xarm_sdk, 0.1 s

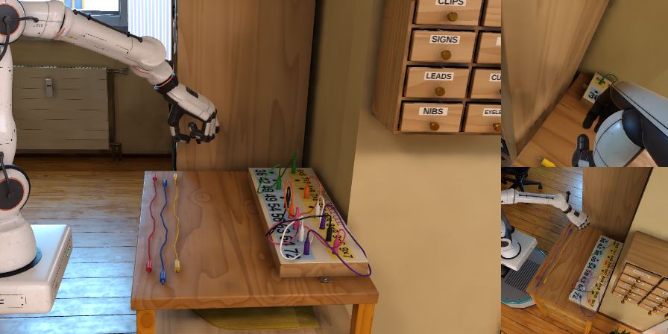R 494 363 897, -4 16 -99, 100 6 -3, 3, tips 25 49 154, 25 85 157, 9 62 105, -14 57 94, -30 56 84. Base. Camera 454 -1250 1438, 12 93 -35, 99 -11 5
arm.set_servo_cartesian([493.6, 363.2, 896.9, -178.1, -9.2, 93.0])
arm.set_gripper_position(19)
arm.move_thumb(24.8, 49.1, 154.4)
arm.move_index(25.3, 84.9, 156.6)
arm.move_middle(9.1, 61.9, 105.5)
arm.move_ring(-14.2, 57.3, 94.2)
arm.move_little(-30.1, 55.5, 84.2)
base.move(0.0, 0.0, 0.0)

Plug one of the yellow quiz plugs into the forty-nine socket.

arm.set_servo_cartesian([460.6, 362.4, 854.9, -177.2, -12.0, 90.0])
arm.move_thumb(24.7, 49.2, 154.4)
arm.move_index(25.1, 84.8, 156.2)
arm.move_middle(9.0, 62.1, 105.8)
arm.move_ring(-14.3, 57.3, 94.1)
arm.move_little(-30.1, 55.8, 83.6)
base.move(-0.1, 0.1, 0.0)
